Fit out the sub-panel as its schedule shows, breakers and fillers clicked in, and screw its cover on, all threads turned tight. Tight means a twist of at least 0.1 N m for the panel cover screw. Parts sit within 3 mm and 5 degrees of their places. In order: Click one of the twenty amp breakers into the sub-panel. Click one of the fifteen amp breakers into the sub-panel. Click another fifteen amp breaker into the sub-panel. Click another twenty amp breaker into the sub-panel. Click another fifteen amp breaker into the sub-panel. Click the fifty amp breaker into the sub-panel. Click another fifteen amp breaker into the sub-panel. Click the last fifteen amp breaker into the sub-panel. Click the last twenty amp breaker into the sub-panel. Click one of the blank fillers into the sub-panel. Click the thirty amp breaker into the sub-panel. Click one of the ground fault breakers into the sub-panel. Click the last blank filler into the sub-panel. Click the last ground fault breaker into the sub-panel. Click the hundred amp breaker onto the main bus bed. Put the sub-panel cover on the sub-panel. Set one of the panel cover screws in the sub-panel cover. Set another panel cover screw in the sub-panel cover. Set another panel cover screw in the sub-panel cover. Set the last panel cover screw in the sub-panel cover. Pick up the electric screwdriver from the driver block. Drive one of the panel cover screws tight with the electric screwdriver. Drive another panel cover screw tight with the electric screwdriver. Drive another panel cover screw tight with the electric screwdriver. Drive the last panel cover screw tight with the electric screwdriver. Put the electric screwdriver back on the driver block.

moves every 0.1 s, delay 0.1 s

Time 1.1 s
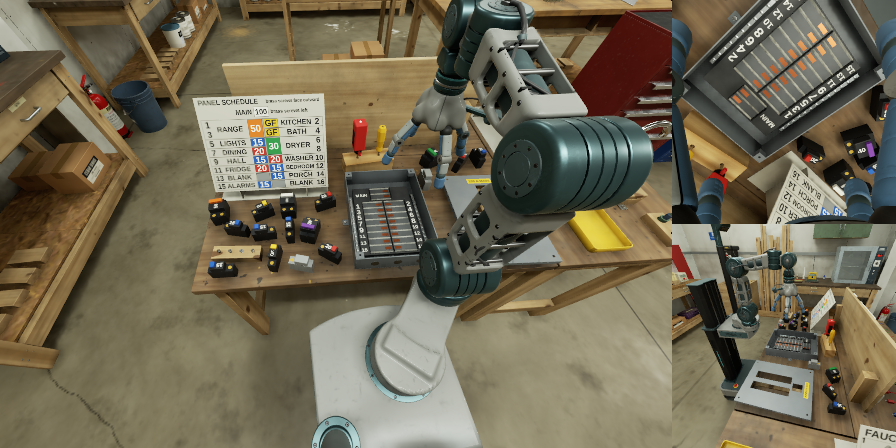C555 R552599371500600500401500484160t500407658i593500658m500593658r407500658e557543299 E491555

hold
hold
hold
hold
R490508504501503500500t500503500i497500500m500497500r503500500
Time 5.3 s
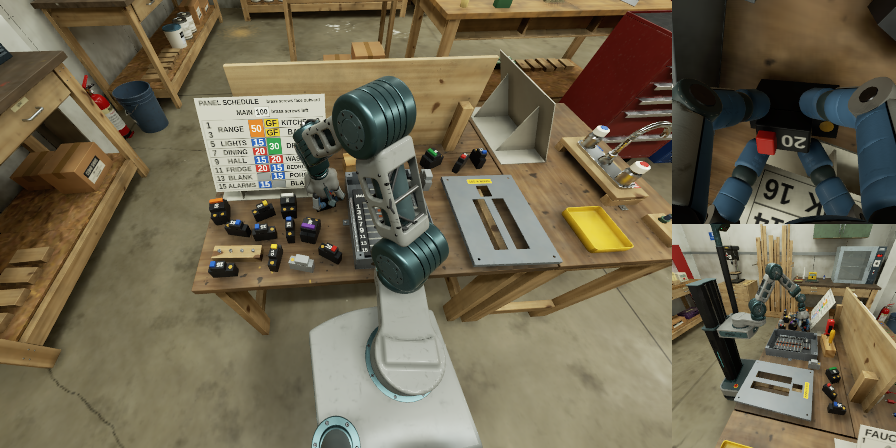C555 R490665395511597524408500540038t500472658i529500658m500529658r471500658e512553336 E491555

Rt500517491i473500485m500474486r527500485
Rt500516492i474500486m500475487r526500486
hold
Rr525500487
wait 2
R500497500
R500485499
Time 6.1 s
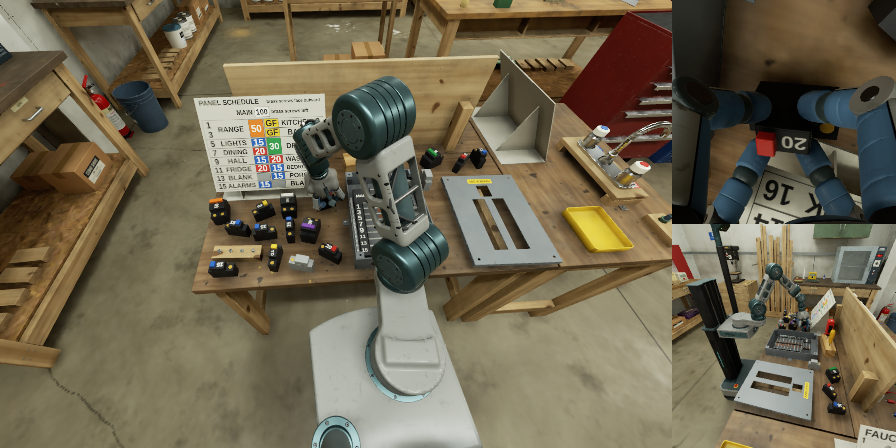C555 R490665395511597524408500540034t500474656i527500656m500527656r473500656e512553336 E491555

R501470498500501501500
R501455497
R501445497500501501500
R501441496499501501500
R502440494499502502500
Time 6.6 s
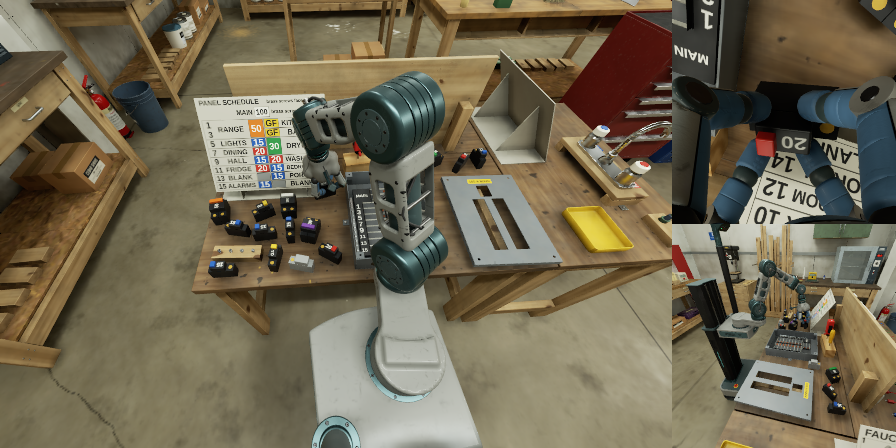C555 R490645393509597524409498541034t500474656i527500656m500527656r473500656e519547328 E491555

R503439491499504503500
R504440488499505504500
R506442481499506507500
R509447474498509509500e529496474
R515456463498513512500
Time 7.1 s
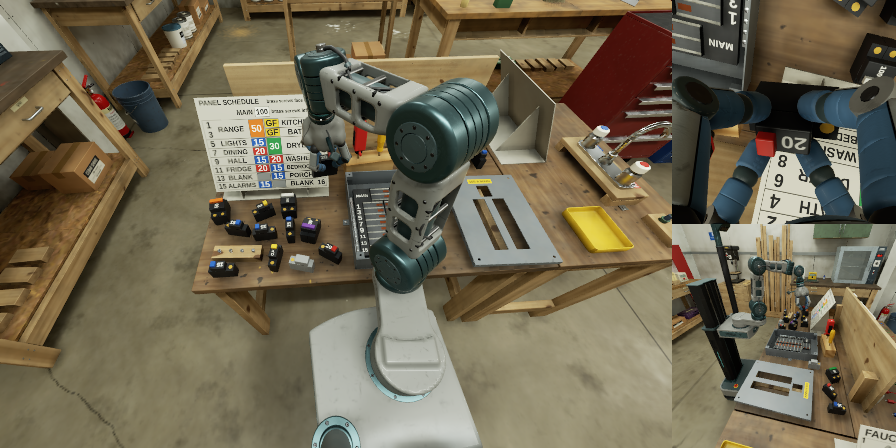C555 R493614386502597522413491549034t500474656i527500656m500527656r473500656e529543314 E491555

R520468456497516514500
R528483453493519512500
R535497457488519508500t500515493i474499486r526499487
R541516471481516500500i474499486r526499487
R544531486476512493500i474499486r526499487
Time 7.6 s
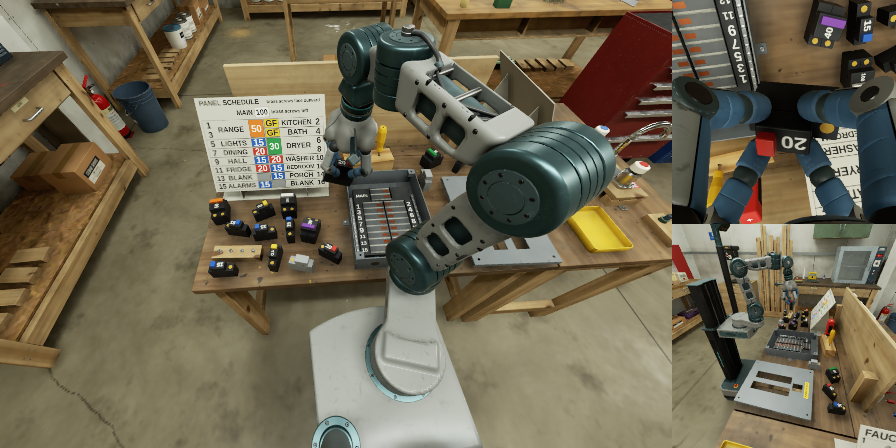C555 R506604365490599513435484574034t500474656i527500656m500527656r473500656e549544296 E491555

R542543500473507489500i474499486r526499487
R539547508472504487500i474499486r526499487
R539548511475501486500i474499486r526499487
R536545511481498487500i474498486r526498487
R528535503495494489500i474498486r526498487
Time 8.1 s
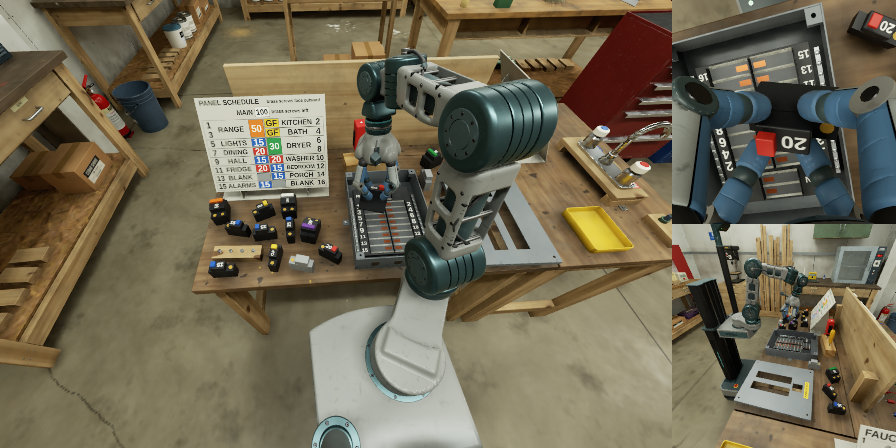C555 R528626365510594468444532576034t500474656i527500656m500527656r473500656e546544318 E491555

R519524497508490491500i474498486r526498487
R513513492518488494500i474498486r526498487
R506506492524487498500i474498486r526498487
R501504491526487502500i474498486r526498487
R499512490525489504500i474498486r526498487
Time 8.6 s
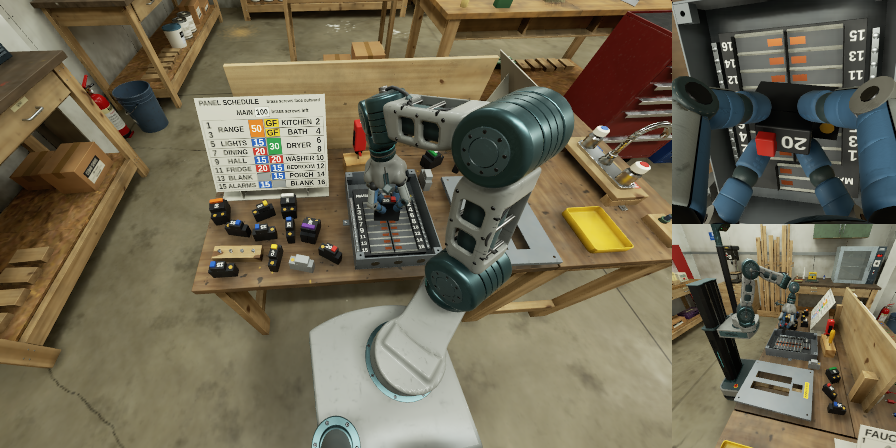C555 R536636364524597492433522571034t500474656i527500656m500527656r473500656e550545314 E491555

R498522491520491505500i474498486r526498487
R498526495512494504500i474498486r526498487
R499522498506497502500i474498486r526498487
R499513499i474498486r526498487
Ri474498486r526498487
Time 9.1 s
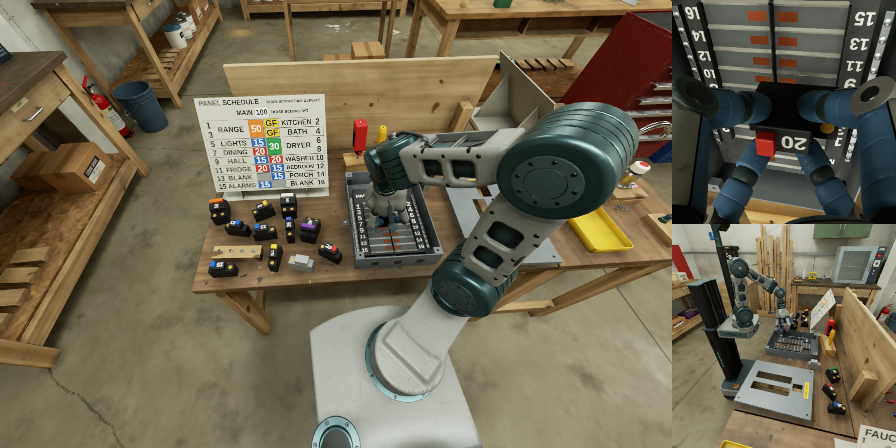C555 R535646361518596520425500566034t500474656i527500656m500527656r473500656e558543302 E491555

Ri474498486r526498487
Ri474498486r526498487
R500500501i473498486r526498487
R500508500499501501500i473498486r526498487
R500519498i473498486r526498487
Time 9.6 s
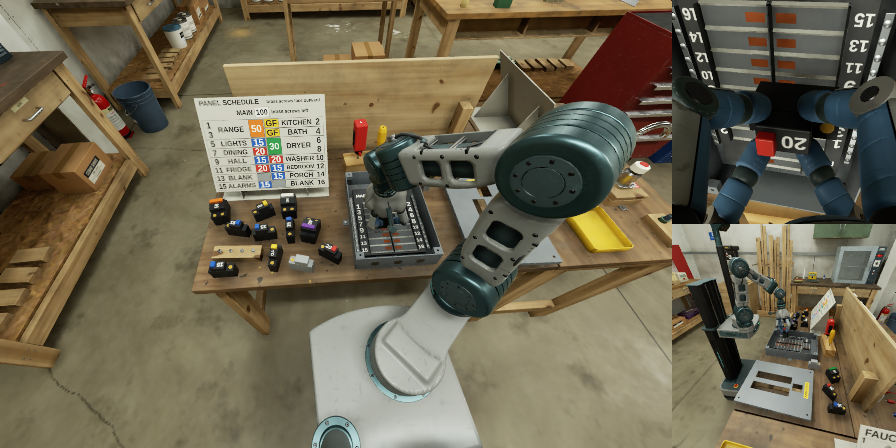C555 R535648361517596520425500566034t500474656i527500656m500527656r473500656e558543302 E491555

R500523498i473497486r526497487
R500521499499500500500i473497486r526497487
R500518499i473497486r526497487
R500515499i473497486r526497487
R500509499t500515494i473497486r526497487
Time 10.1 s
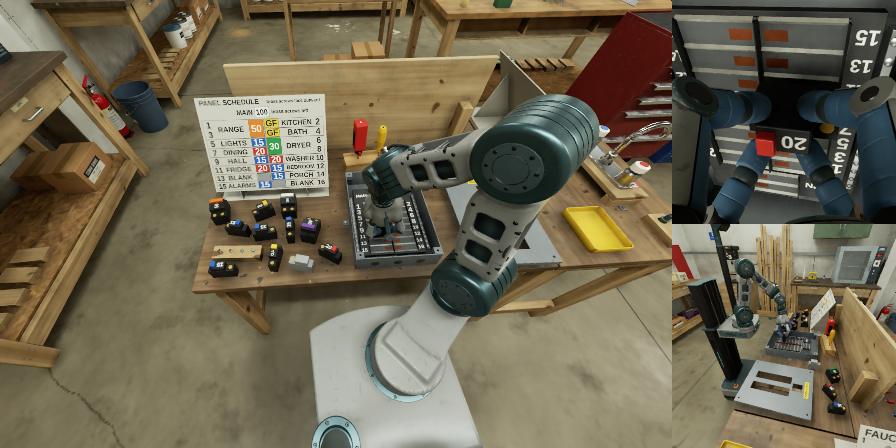C555 R535659361517597518425501566034t500474656i527500656m500527656r473500656e553544307 E491555

R500503500i473497486r526497487
Ri473497486r526497487
Ri473497485r526497486
Ri473497485r526497486
R500503499t500522489i464497478m500466480r535497479e501503500
R500510499t500529483i456498467m500457469r544498468e497505504
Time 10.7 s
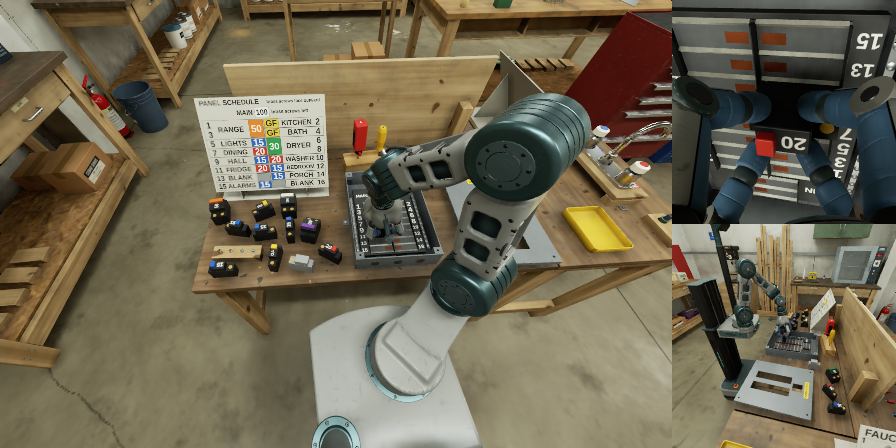C555 R535660361517597518425501567034t500474656i527500656m500527656r473500656e552545309 E491555

R500514499i455498466m500456468r545498467
R500514499t500529482i456500468m500456468
R500513499
hold
hold
R500504499
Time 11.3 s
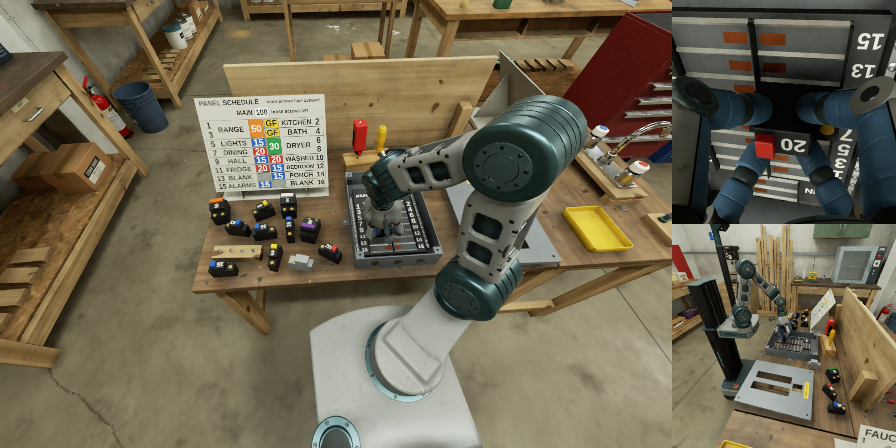C555 R535661362517597519425500567032t500475655i526500655m500526655r473500656e552545310 E491555

R500496499
R500494499
hold
hold
R500497499t500523488i465500478m500465478r536500478
R500499499t500508496i487500494m500487494r513500494
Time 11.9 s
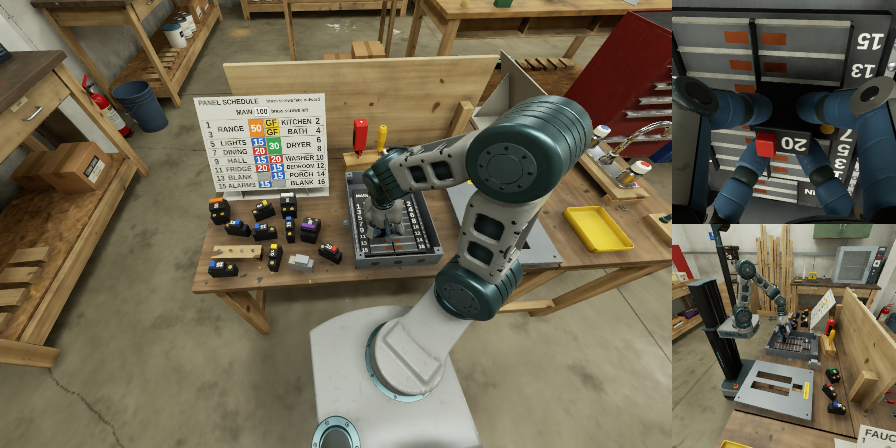C555 R535660361517597518425501566032t500475655i526500655m500526655r474500656e553545308 E491555

Rt500499500i501500500m500501500r499500500
R500498499t500497500i503500500m500503500r497500500
R500488499t500496500i504500500m500504500r496500500
R500476499
R499467500
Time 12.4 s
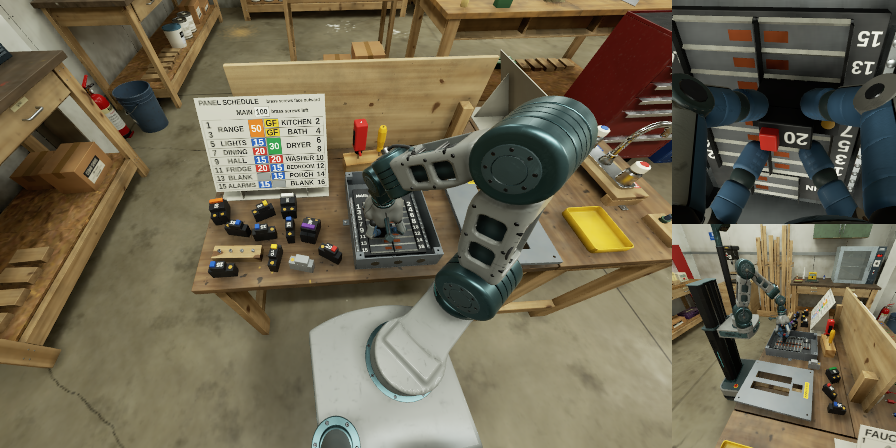C555 R535659361517597518425501567041t500471655i530500656m500531656r469500656e553545308 E491555

R500466500499500501500t500499500i502500500m500502500r499500500
R500466501494500505500t500497501i503500501m500503501r497500501
R501469501489500510500t500496502i504500501m500504501r497500501
R501478502487500511500t500496502r497500501
R502488502489500510500t500497501i503500501r498500501
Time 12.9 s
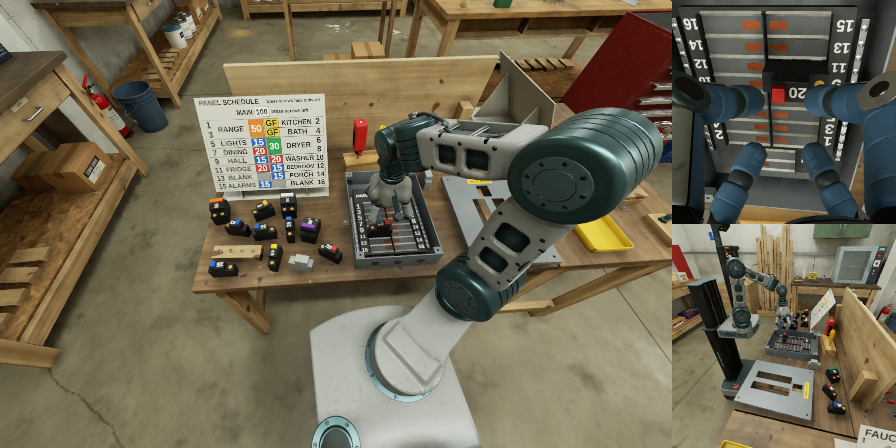C555 R535640361507599508425500566049t500466657i534500656m500534657r466500657e561543300 E491555

R501496502493500506500m500502501
Rr499500500
Rr499500500
R500500500
hold
Rt500497501i505500502m500503501r495500502
Rt500483505i522500504m500516504r478500504
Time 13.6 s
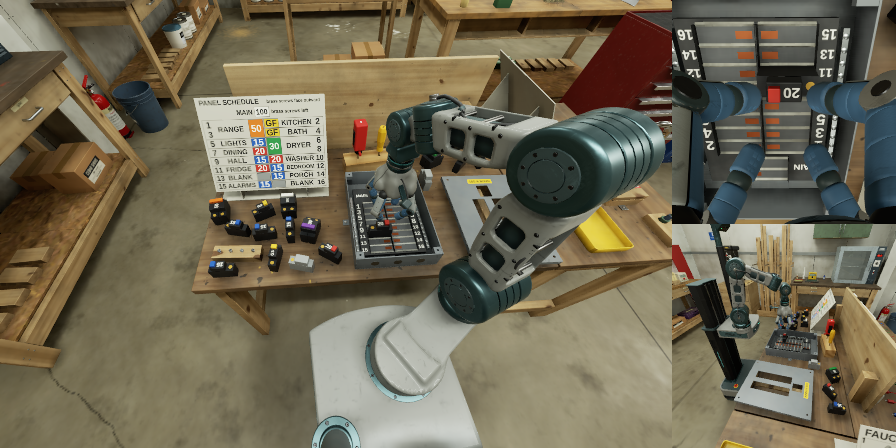C555 R535638361500600500425500566053t500464657i536500657m500537658r464500657e562543301 E491555

Rt500465505i559500498m500537504r441500498
Rt500454500i569500488m500548500r431500488
Rt500461495i558500482m500541496r442500481
Rt500477495i531500485m500525495r463500480
Ri517500488
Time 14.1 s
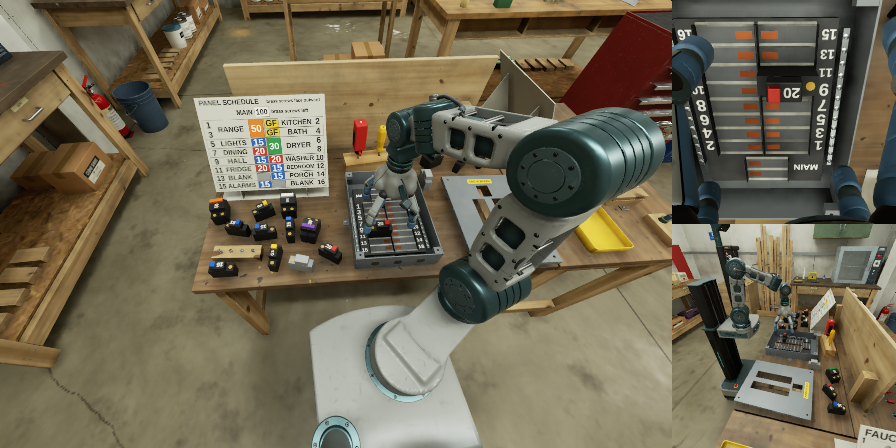C555 R535638361500600500425500566147t500416660i604500652m500582661r396500652e562543301 E491555

Ri511500491r490500492
hold
R492500500500499500500t500512500m500489500
R479501501500497500500
R464502502500495500500t500510499m500490499
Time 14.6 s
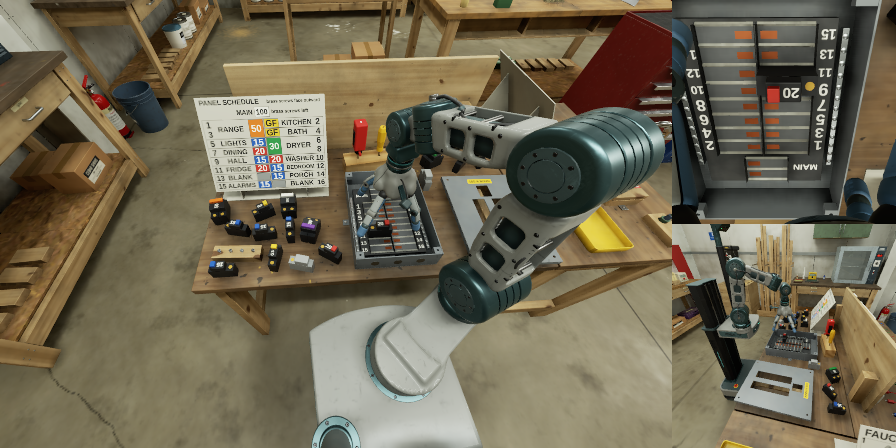C555 R534638361500600500425500566160t500410658i624500638m500591658r376500638e562543302 E491555

R452503502500494500500t500510499m500491499
R445504502500493500500t500511500m500490499
R441504502500492500500t500512500m500489500
R441504502500492501500t500512500m500489500
R441504502500492501500t500512500m500488500
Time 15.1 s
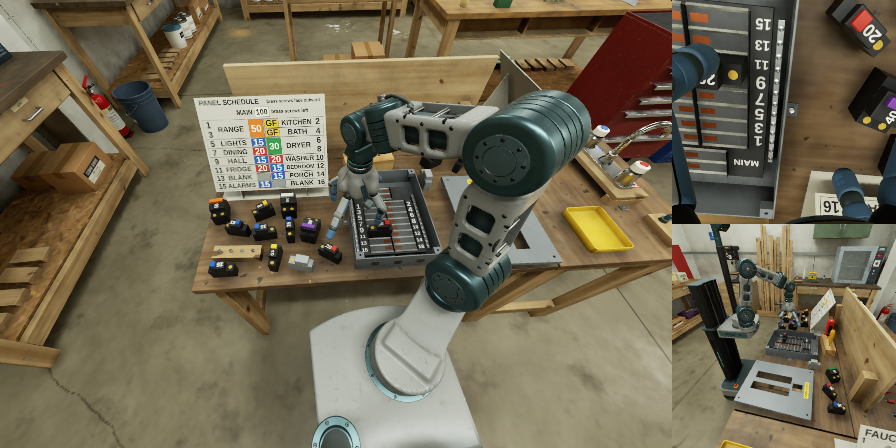C555 R509640362501600500418501557125t500429658i624500638m500573657r376500638e550544311 E491555

R442504503500492501500t500512500m500488500
R441504503500491500500t500512500m500488500
R441504503501492500500t500512500m500488500e460514518
R441504502501492501500t500512500m500488500e460514516
R443504502500492501500t500512500m500488500e459514515
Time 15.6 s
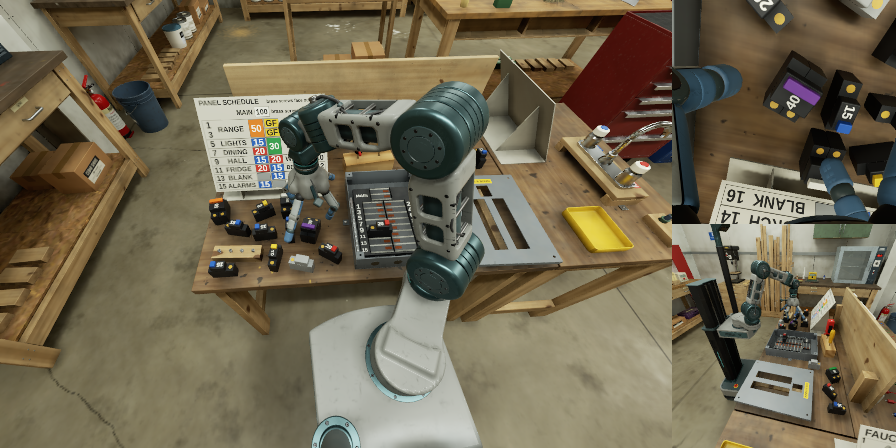C555 R481641363501600499411501545092t500447658i624500638m500558658r376500638e530549322 E491555

R441504503500492501500t500512500m500488500
R441504503500492501500t500505500m500488500
R442503502501492501500t500504500m500494500
R442504502501492501500t500502500m500494500
R441504502501492500500t500505499i499500501m500494498r501500501
